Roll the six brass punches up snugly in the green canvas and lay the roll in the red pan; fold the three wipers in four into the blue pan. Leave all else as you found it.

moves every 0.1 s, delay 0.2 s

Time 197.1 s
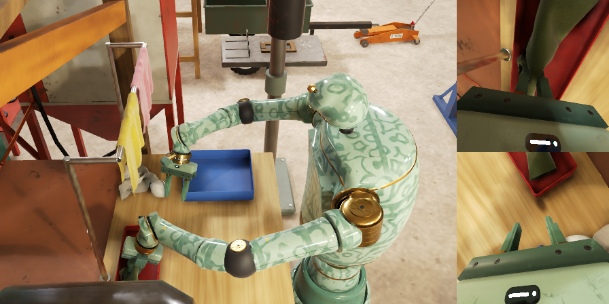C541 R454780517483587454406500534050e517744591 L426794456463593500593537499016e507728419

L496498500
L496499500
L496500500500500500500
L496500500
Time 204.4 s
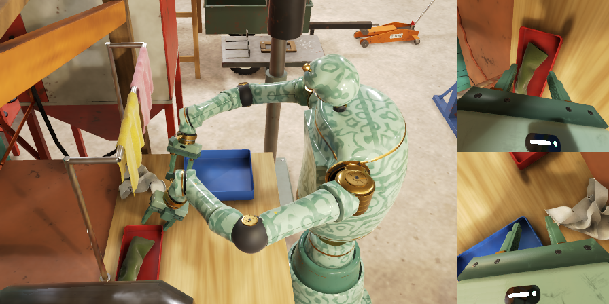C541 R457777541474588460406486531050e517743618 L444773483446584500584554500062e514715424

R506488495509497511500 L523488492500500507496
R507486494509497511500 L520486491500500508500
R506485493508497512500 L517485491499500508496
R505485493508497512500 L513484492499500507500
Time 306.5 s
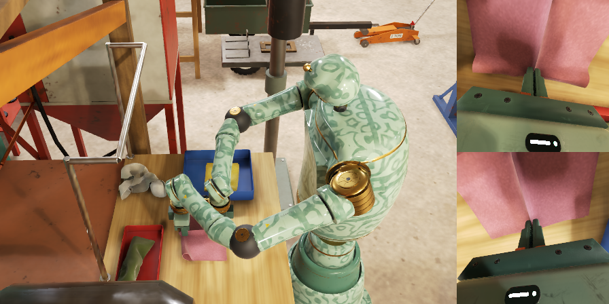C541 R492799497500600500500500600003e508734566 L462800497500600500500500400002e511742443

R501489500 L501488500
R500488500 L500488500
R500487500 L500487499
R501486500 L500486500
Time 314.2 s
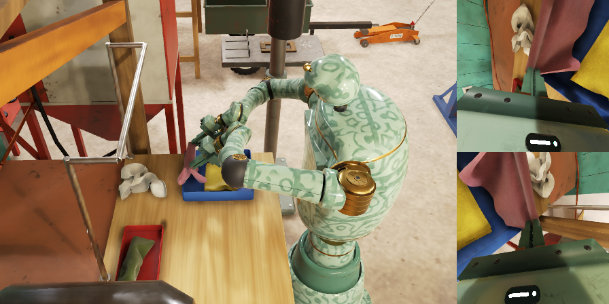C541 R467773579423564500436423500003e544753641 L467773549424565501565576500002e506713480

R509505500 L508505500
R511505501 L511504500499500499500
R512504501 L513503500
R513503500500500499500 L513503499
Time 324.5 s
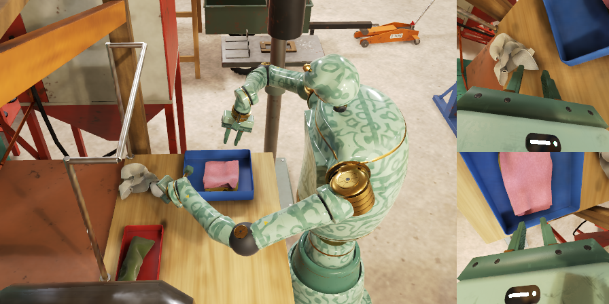C541 R502772579474597500403474500030e539739645 L444791536466569564570564468036e511746447

L498504503505489488500
L498504503505489488500
L498504503506490489500
L498504504504493493500
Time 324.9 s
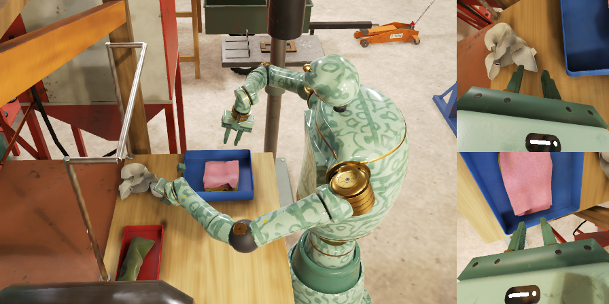C541 R502772579474597500403474500030e539739645 L442794537469569565586549489036e511746450

L498504505501498498497
L498504504500500500497
L498505505
L497505505
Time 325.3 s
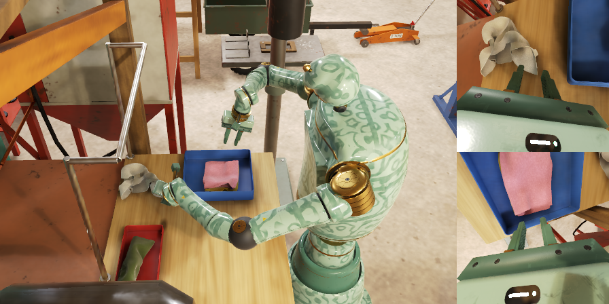C541 R502772579474597500403474500030e539739645 L442796539469569565589546493036e511747454

L497505505
L498506506
L499506506
L499503504
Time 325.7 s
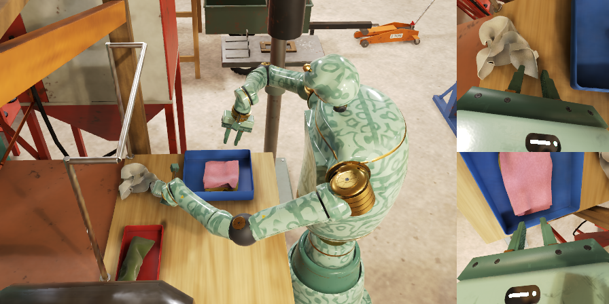C541 R502772579474597500403474500030e539739645 L440798542469569565589546493033e511749458

hold
hold
hold
L501500500499500500495
hold
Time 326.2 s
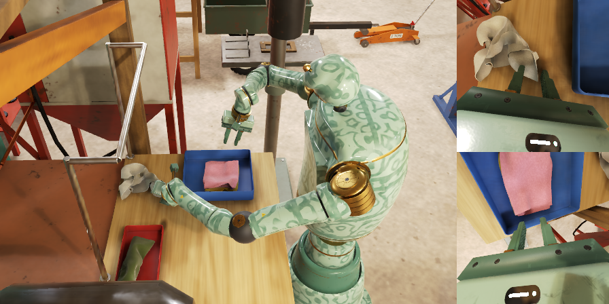C541 R502772579474597500403474500030e539739645 L440799543469569565589546493033e511749460

hold
L500499500
L500499500501500500495
hold
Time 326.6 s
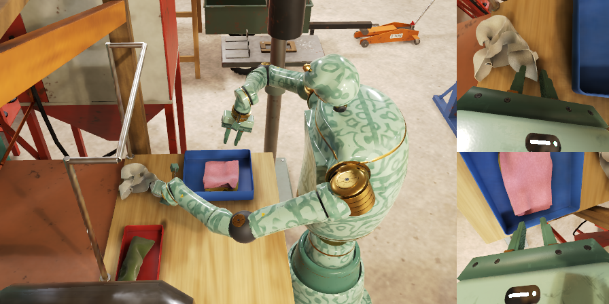C541 R502772579474597500403474500030e539739645 L440799543469570565589546493028e511749460

hold
hold
L501499500500500501495
hold
hold
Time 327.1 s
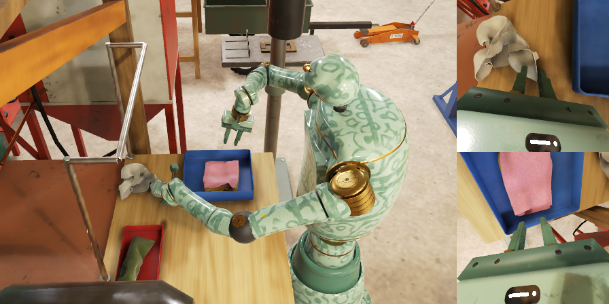C541 R502772579474597500403474500030e539739645 L440799543469569565588546493018e511749459

hold
L500500500500500500495
hold
L500499500500500500496
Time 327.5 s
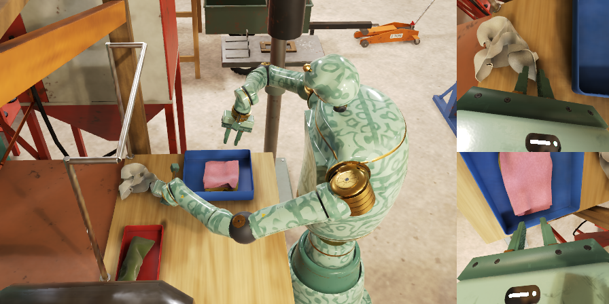C541 R502772579474597500403474500030e539739645 L440799543469569565588546493013e511749459

hold
hold
L501500500
hold
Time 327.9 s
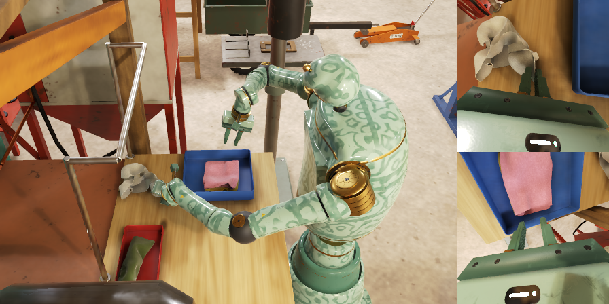C541 R502772579474597500403474500030e539739645 L440799543469569565588546493009e511749460

hold
L500499500500500500503
L500499500500500500503
L501499500500500500495
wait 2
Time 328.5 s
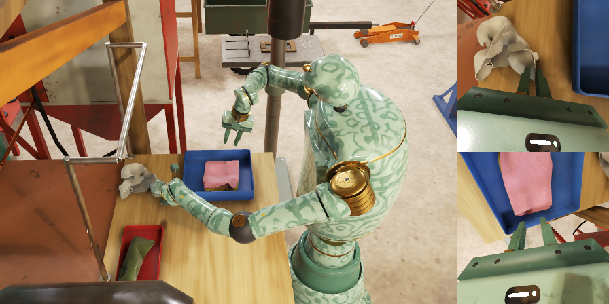C541 R502772579474597500403474500030e539739645 L440799543469569565588546493004e511749460

hold
L500500499500500500495
hold
hold
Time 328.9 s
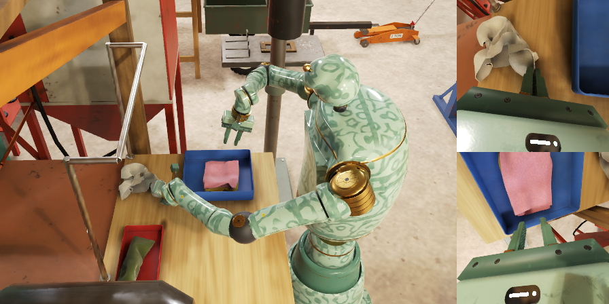C541 R502772579474597500403474500030e539739645 L440799543469569565588546493002e511749459

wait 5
L501490499e497491496
L501482497e496487491
L502479495e496489489
L503478496
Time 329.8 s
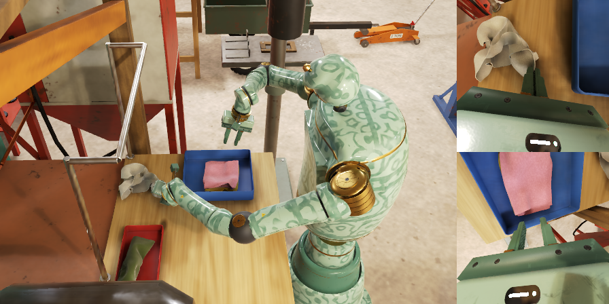C541 R502772579474597500403474500030e540738645 L440796542469569565588546493002e510746457

L502477496
L503477496
L503476495
L503475496
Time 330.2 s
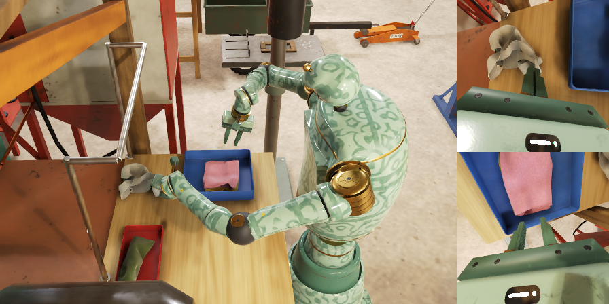C541 R502772579474597500403474500030e539738645 L441787540469569565588546493002e509741452

L503475495498499500500
L503474495496498501500
L503472495495497502500
L504471495495497502500
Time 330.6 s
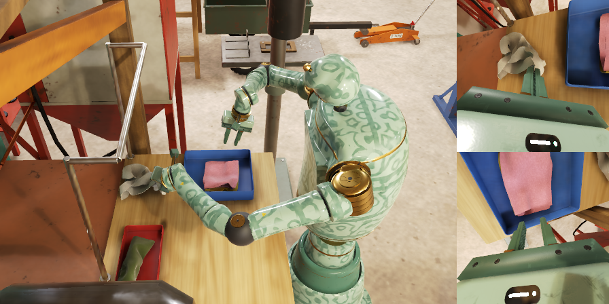C541 R502772579474597500403474500030e540738645 L442776538467570563588547493002e508735448

L505470495495497502500
L505469495495497502500
L506468496495498502500
R501500500499500500500 L506468496495498502500e499472497
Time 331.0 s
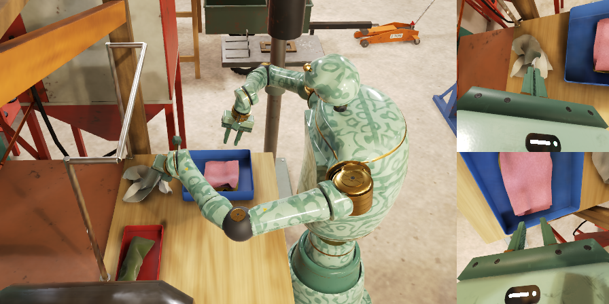C541 R502772579474597500403474500030e540738645 L444763536462574556587549494002e506725445

R500500498495501500500 L506468495495497502500
R500499497490501500503e515510506 L507468494495497502500
R500499496488501501500 L508469494495497502500
R500499495487502501500 L507469494495497502500
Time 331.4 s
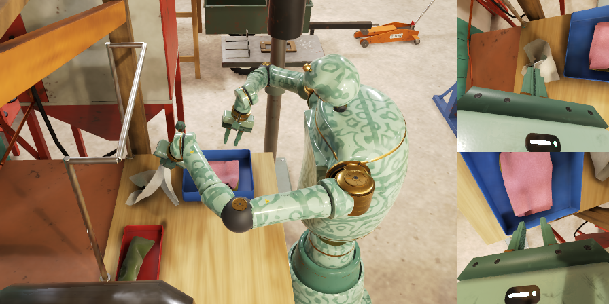C541 R502772578474596495403474503031e543741646 L446749534457576549585552494002e506713444

R499498494487502501500 L507469494495498502500
R499497494487501502500 L507470494495498502500
R499497493487501502500 L508471493495497502500
R499497492487501501504 L508472492495497502500
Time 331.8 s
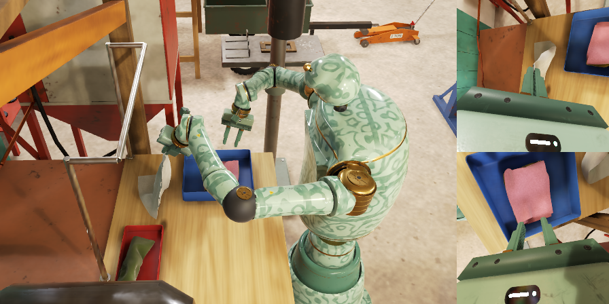C541 R501771576472593476404474510033e551743650 L449736531453578541584554493002e508703444

R498497492487502501500 L508473491495497500500
R498496491487502501500 L508474490495498499500
R498496490487501501500 L509472488495498498500
R498496490487501501503 L510472485495498498500
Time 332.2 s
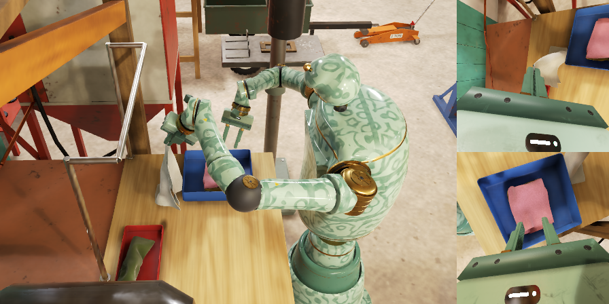C541 R500770572470585457405475518037e557745652 L453722526450580532583555492002e510693444

R498496490487502501500 L511472484495498498500
R498495489487502501500e511510499 L511474483495498498500
R498495488487501501500 L511477483495498499500
R498495488488501501500 L511480482495498499500
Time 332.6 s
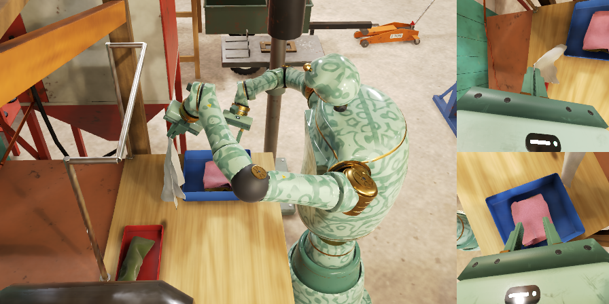C541 R499768567467574442406478525040e562748652 L458710519451584525585552491002e514684442

R497495488487502501500 L511484482495498498500
R497494488487502501504 L512488482495498498500
R497494487487501501500 L512492483495497498500
R497494487487501501500 L512494484497496497500
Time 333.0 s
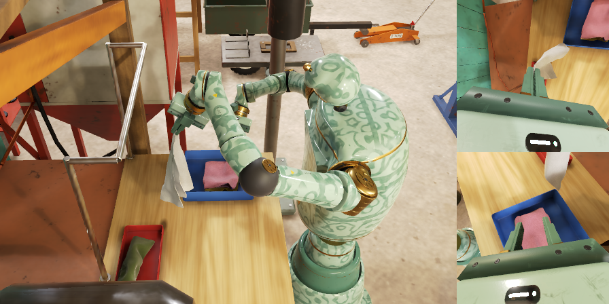C541 R498766562465561429407482531044e566753651 L463703512452586517586550490002e518678440

R497494487487502501500 L512496484498497497500
R497494486487502501500 L513497483498497497500
R496493486487501501500 L513496483497496497500
R496493486487501501504 L514496484497496497500
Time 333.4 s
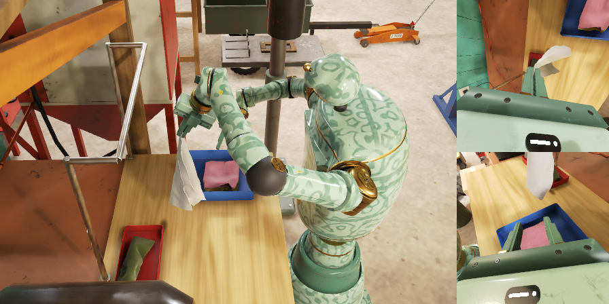C541 R496764557463548420407486535044e568760647 L467701505454588512588547492002e522675435

R496493486487502501500e505523484 L514497484498497496500
R497493486488502501503e505523482 L514498483498497496500
R496493485488502501500 L514498483498497497500
R496493485487502501500 L515498483498497497500
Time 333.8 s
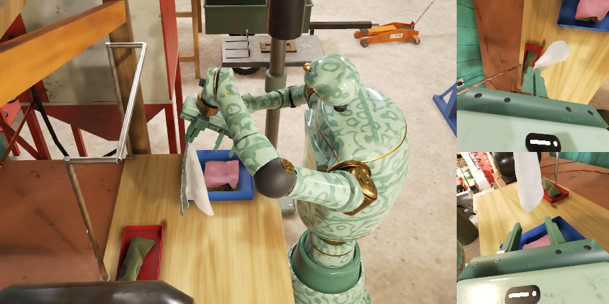C541 R494760550460528413408493540048e570769641 L473700497459591506591542496002e526672431

R496493486487501501500 L515499483498496497500
R497493487488501501500 L514499484498496497500
R498496492493501501500 L508499490498498498500
hold
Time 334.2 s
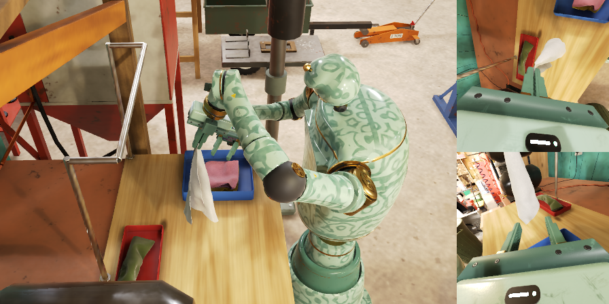C541 R492758545458513410409499542048e571777632 L479699490461592502592539499002e531670426

hold
hold
R501499500 L501500500
hold
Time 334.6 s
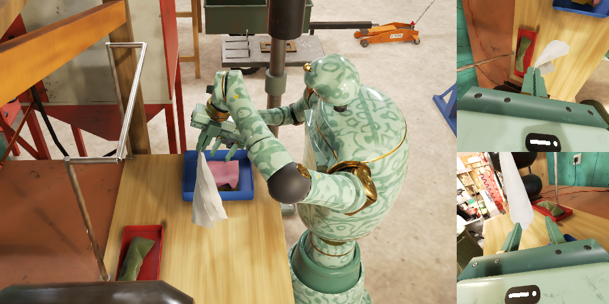C541 R492757543458509410409500542048e572778631 L480699488463593500593537500002e532670426

hold
hold
hold
hold
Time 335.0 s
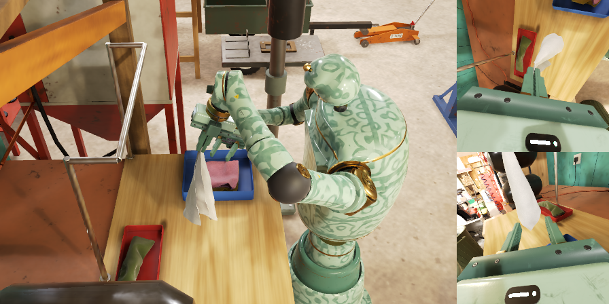C541 R492757543458509410409500542048e572778631 L480699488463593500593537499002e532670426

hold
hold
hold
hold
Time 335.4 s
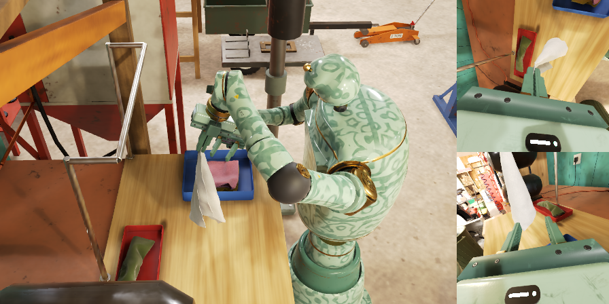C541 R492757543458509410409500542048e572778631 L480699488463593500593537499002e532670426

hold
hold
hold
hold
